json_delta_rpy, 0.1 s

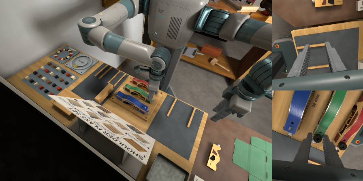R 503 108 85, 0 0 -100, -96 -28 0, 29. L 492 407 169, 0 0 -100, 100 -2 0, 40. Base. Camera 870 211 649, -51 -28 -81, -51 86 3

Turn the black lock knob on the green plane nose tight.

{"right": {"rotation": {"roll": 0.0, "pitch": 0.0, "yaw": 12.1}}}
